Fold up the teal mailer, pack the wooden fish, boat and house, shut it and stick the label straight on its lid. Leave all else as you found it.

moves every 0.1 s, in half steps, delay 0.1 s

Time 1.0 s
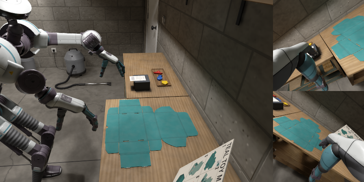C531 R441632400499600500599501512119t521486652i530630654m506630655e330509365 L461642540500600500401500488119t522514652i530370654m506370654e398612645

hold
R500494500e495502494 L500492500e499516494
R500478500e484504481 L500476500e496534482
R500458500500500497500e478498473 L500458500501500498500e493536472
R500444497e476490472 L500446500e491526468
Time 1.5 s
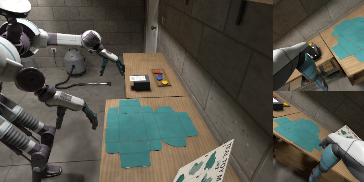C531 R441627400500600500599500512119t521486652i530630654m506630655e327509362 L461637540500600499401500488119t522514652i530370654m506370654e398617642

R498438499e477484475 L498438499501500498500e492516464
R500446500e482486474 L498446499e491506468
R500456500e489488474 L501456498e488498473
R500464500e493492472 L502464501e484496475
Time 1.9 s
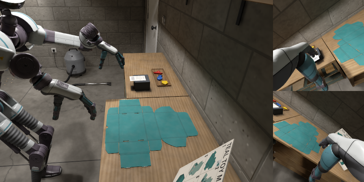C531 R441616400501600500599499512119t521486652i530630654m506630655e323506357 L461625540501600500401501488119t522514652i530370654m506370654e395618636

R500466500e496496469 L501468498e479502471
R500478500e502506464 L498482499e470508470
R500496500500500503500e506514472 L498502499500500503500e476526469
Le489528482
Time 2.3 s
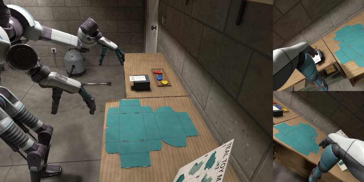C531 R441611400500600500599500512119t521486652i530630654m506630655e323507350 L461620540500600499401500488119t522514652i530370654m506370654e390620630

hold
hold
hold
hold
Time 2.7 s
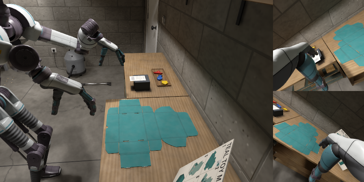C531 R441612400499600500599501513119t521486652i530630654m506630655e323507350 L461621540499600499401499488119t522514652i530370654m506370654e390622629

B499498500
R501500498 L501500498 B497494500
B494489499
B491485499
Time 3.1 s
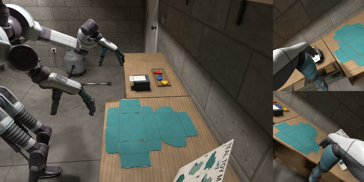C531 R441612398499600500599501512119t521486652i530630654m506630655e322507348 L460622538499600499401499488119t522514652i530370654m506370654e390622626

B488481499
B486477499
B485474498
B483471498
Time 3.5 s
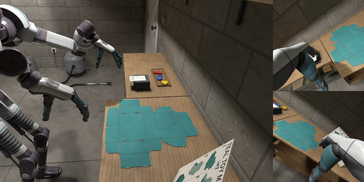C531 R435611388499600500599501512119t521486652i530630654m506630655e317507338 L456621528499600499401499489119t522514652i530370654m506370654e386622616

B481468498
B480465499
B479463498
B478462498
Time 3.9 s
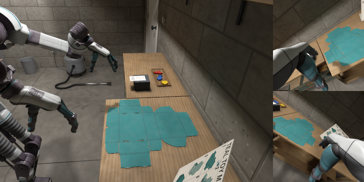C531 R430612374499600500599501512119t521486652i530630654m506630655e312507327 L450621514499600499401499489119t522514652i530370654m506370654e382622605

B477461498
B477460498
B477460498
B477461498
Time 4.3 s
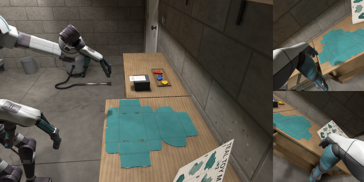C531 R420612353499600500599501511119t521486652i530630654m506630655e301507305 L442621493499600500401499490119t522514652i530370654m506370654e373622582

B478462498
B479464498
B480466498
B481468498
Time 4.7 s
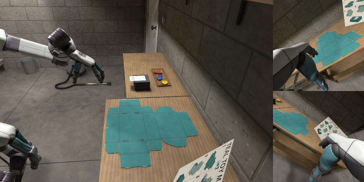C531 R412612336499600500599501510119t521486652i530630654m506630655e293507289 L435621475500600500400499490119t522514652i530370654m506370654e367622566

B483471498
B485474498
B487478499
B490482499
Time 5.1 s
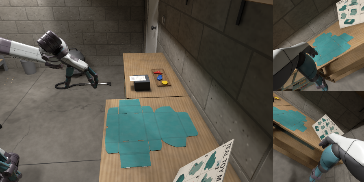C531 R406612323499600500600501510119t521486652i530630654m506630655e287507277 L430621463500600500400500491119t522514652i530370654m506370654e362622554

B492486499
B494490499
B497494500
hold
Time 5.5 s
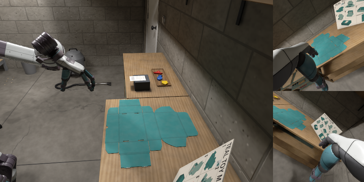C531 R404612318499600500600501510119t521486652i530630654m506630655e285507272 L427621458500600500400500491119t522514652i530370654m506370654e360622549

hold
hold
hold
hold
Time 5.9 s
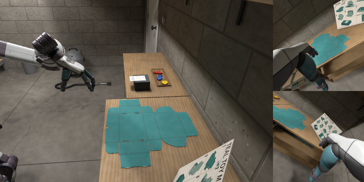C531 R404612319499600500600501510119t521486652i530630654m506630655e285507272 L428622458499600500400499491119t522514652i530370654m506370654e360622549

hold
L501500498
L510502503
L527506508
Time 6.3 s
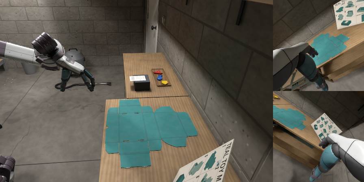C531 R404612318499600500600501510119t521486652i530630654m506630655e285507272 L428621458499600500400499491119t522514652i530370654m506370654e360622548

L543510513500502503500
L561514519e506486505
L579518525500502503500e508482506
L593522536499502502500e508482506
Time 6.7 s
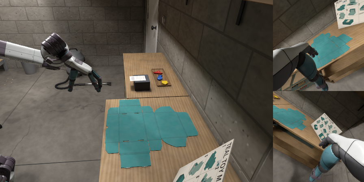C531 R404612319499600500600501510119t521486652i530630654m506630655e285507272 L440624462497600500400497492119t522514652i530370654m506370654e362620549

L605524547499502502500e506482505
L611526559e507480508
L614526569498500499500e507478508
L612530577e506480509
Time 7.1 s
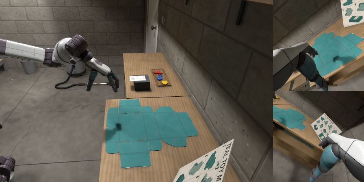C531 R404612319499600500600501510119t521486652i530630654m506630655e285507272 L463630473495600500400495493119t522514652i530370654m506370654e364615549

L607528584498498496500e504478508
L599526588499498494500e504480508
L590524590500498493500e503482510
L578522586500498493500e501486508
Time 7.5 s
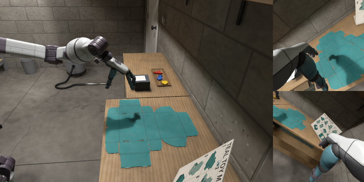C531 R404612319499600500600501510119t521486652i530630654m506630655e285507272 L482635489496600500400495493119t522514652i530370654m506370654e365611550

L564518578500496493500e501486508
L548514566e500488507
L534510551501498496500
L522504534501498496500
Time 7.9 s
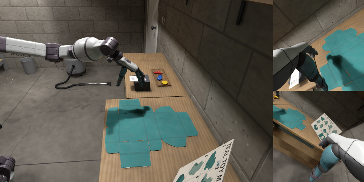C531 R404612319499600500600501510119t521486652i530630654m506630655e285507272 L494639504498600500400498491119t522514652i530370654m506370654e367608551

hold
L502502504
hold
hold
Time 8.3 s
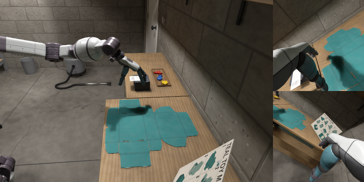C531 R404612319499600500600501510119t521486652i530630654m506630655e285507272 L496639507499600500400499490119t522514652i530370654m506370654e367608551

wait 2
R503500500
R505502496
R509502494501500498500e502514491
R512504494e501522488
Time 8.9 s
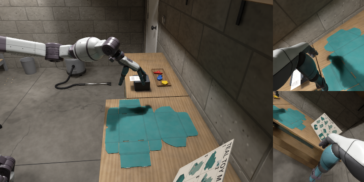C531 R405612318500600500600500510119t521486652i530630654m506630655e285509271 L496639507500600500400500490119t522514652i530370654m506370654e366608551

R514504491501502498500e502526487
R518506489501502498500e506530485
R524506488501502496500e505534484
R525510487501502496500e509540482
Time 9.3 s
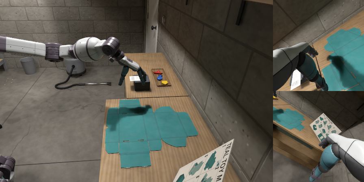C531 R409613316501600501600498509119t521486652i530630654m506630655e286515268 L496639507500600500400500490119t522514652i530370654m506370654e367607551

R528512486501502496500e510546480
R532508487501502496500e511550478
R532514487502502497500e516556479
R538514486502504497500e517558480
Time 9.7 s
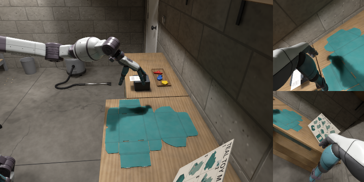C531 R416615314504600503600496507119t521486652i530630654m506630655e289525264 L496640507500600500400500490119t522514652i530370654m506370654e366608551

R541516486502504497500e522562481
R544518488502504494500e522566481
R547520491e526570482
R549524492502502497500e534574485
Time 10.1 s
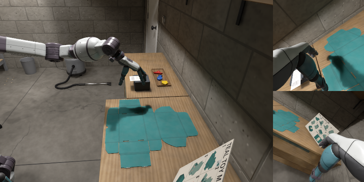C531 R424618311507600504600493505119t521486652i530630654m506630655e292535261 L496639507500600500400500490119t522514652i530370654m506370654e367608551

R552526494502504497500e538576489
R555526497502504497500e537578491
R556528502502504497500e544576495
R558530506e547580498
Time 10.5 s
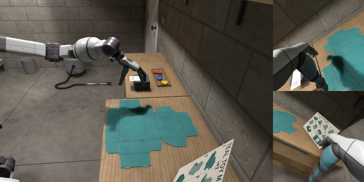C531 R437624311508599507600491502119t521486652i530630654m506630655e302555258 L496639507500600500400500490119t522514652i530370654m506370654e367608551

R558532509502502497500
R562530514502502497500
R563534520
R565534527500502500500e564576518
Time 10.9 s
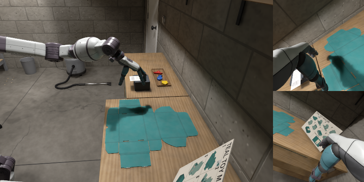C531 R448630313509599508600491501119t521486652i530630654m506630655e310568259 L496639507500600500400500490119t522514652i530370654m506370654e367607551

R566530532501502498500
R565528540501502498500
R565530544500502500500
R565526550
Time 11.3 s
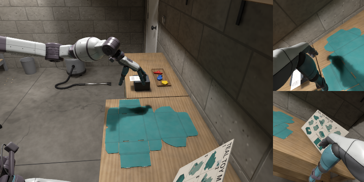C531 R463637322509599510600491500119t521486652i530630654m506630655e328587266 L496639507500600500400500490119t522514652i530370654m506370654e367608551

R565526554499500502500e573556543
R564524558e573548546
R560520563499498502500
R558518569499498502500
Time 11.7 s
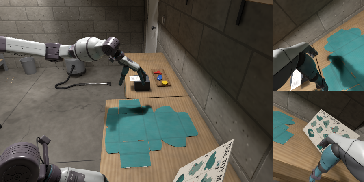C531 R475641332507599510600493500119t521486652i530630654m506630655e340596273 L496639507500600500400500490119t522514652i530370654m506370654e367608551

R557514571499498502500
R553512573499498502500
R549510575496498502500
R548506576496498502500
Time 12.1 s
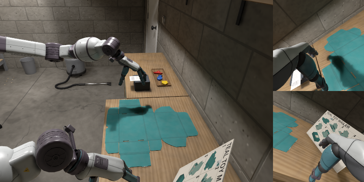C531 R487645349505600508600495502119t521486652i530630654m506630655e358605288 L496639507500600500400500490119t522514652i530370654m506370654e367608551

R545504577496498502500
R540502576497496500500
R536498575497496500500
R533496573496496502500
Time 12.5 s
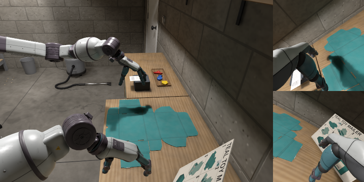C531 R496645365503600507600497504119t521486652i530630654m506630655e370609301 L496640507500600500400500490119t522514652i530370654m506370654e367608551

R528494572
R526494568496498502500
R523494563494498501500
R520492560496496499500e533506550
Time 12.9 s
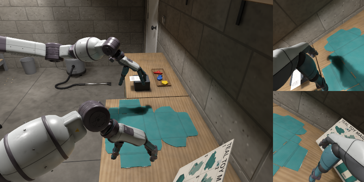C531 R501644379501600504600499506119t521486652i530630654m506630655e379609312 L496639507500600500400500490119t522514652i530370654m506370654e367608551

R517492553497496500500
R514492548497498500500
R513492542497498500500
R508494539497498500500
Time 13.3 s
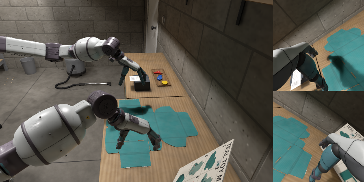C531 R505642389500600502600499509119t521486652i530630654m506630655e385610321 L496639507500600500400500490119t522514652i530370654m506370654e367608551

R507494530
R506496525
R505496516499498502500
R502496511
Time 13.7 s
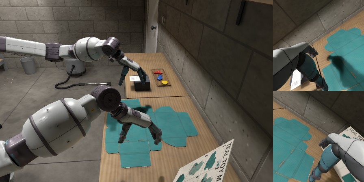C531 R506641394500600501600500509119t521486652i530630654m506630655e387609325 L496639507500600500400500490119t522514652i530370654m506370654e367608551

R501498506498500499500
hold
hold
R500506500502500501500 L500506500
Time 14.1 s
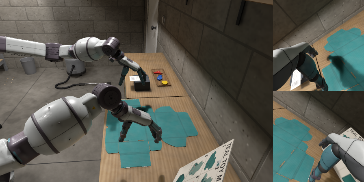C531 R506641395500600500600500509119t521486652i530630654m506630655e388609326 L496639507500600500400500490119t522514652i530370654m506370654e367608551

R503538502501500506500 L502538501500500503500
R509574504498500509500 L503574502500500507500
R512596507499500512500 L506596502499500512500
R512594507500500510500 L506594502497500510500
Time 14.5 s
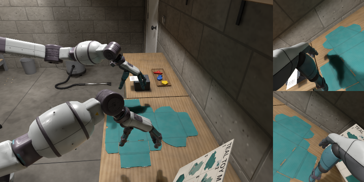C531 R507651396496600499599505510119t521486652i530630654m506630655e388611329 L496649507496600500401496490119t522514652i530370654m506370654e366610550

R509582504500500507500 L504584501500500507500e502520484
R505568504499500504500 L502572501501500506500e501516486
R499550502500500503500 L500552500e500512487
R500536500 L499536502
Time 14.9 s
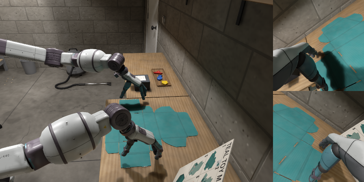C531 R508668397489599500599511510119t521486652i530630654m506630655e389617336 L497667507490599499401490490119t522514652i530370654m506370654e367615545

R500528500 L499528502
R500526500 L498528499
R498524499 L500518500
R498522499
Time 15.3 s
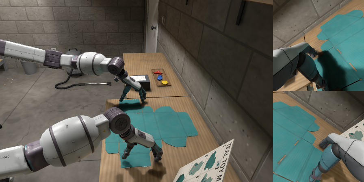C531 R508670397492600500599508510119t521486652i530630654m505630654e388618336 L496672507491600499401491490119t522514652i530370654m506370654e367617544

hold
Rm501501501
R498518499 L502506501
R492508501m501502502 L490504500
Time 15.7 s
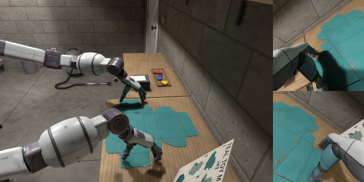C531 R508671397493600500599507510119t521486652i530630654m506630654e387619336 L496672507491600499401491490119t522514652i530370654m506370654e366617544

R482498501 L477500500
R473496499 L464500498
R464498498m501496501 L457500497m500503501
R448500496m500495501 L446500495
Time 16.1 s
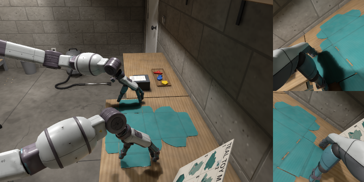C531 R503670397492600500599508510119t521486652i530630654m506634655e385620331 L490672507492600500401492490119t522514652i530370653m506368654e361620549

R436500494m500495501e472508454 L438500493m500503501
R430500492m500496500e469506449 L432500494m500503501
R430500492m500496500 L432502494
R429502494 L435502493e461502538
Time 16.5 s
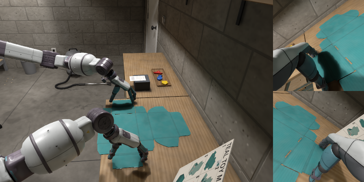C531 R491670396491600500599509510119t521486652i530630654m506630655e380622324 L478671506492600500401492490119t522514652i530370653m506370655e354622555

R432502494 L435504493m500502500
R432502494m500499500 L436504494
R436502494 L441502495
R451502495m499500500 L452502497
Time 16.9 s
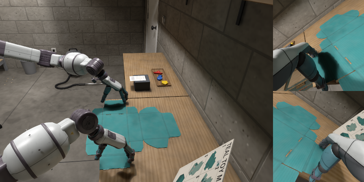C531 R475670394491600500599509510119t521486652i530630654m506629655e370624312 L464671504492600499401492490119t522514652i530370653m506371655e344623564

R467502497 L467504497m500501500
R483502500 L484504498
Rm500501500 L496504499
hold
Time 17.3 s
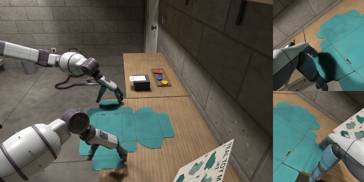C531 R470670394490600500599510510119t521486652i530630654m505630655e368625310 L459671504491600499401491490119t522514652i530370653m506370654e341624566

R501502498499500502500 Lm500501501
R501500498t500502501i500499501m500499500 L500500500t500499501i500502501
R506486499498500499500t500505501i500495501m500495500 L503486500500500500500t500495501i500505501m500501500
R507468500499500494500t500508501i500492501m500492500e503484492 L506470502502500494500t500492501i500508501m500500499
R501458498499500482500t500510501i500491500m500490500 L503460502506500482500t500489501i500509500m500499500
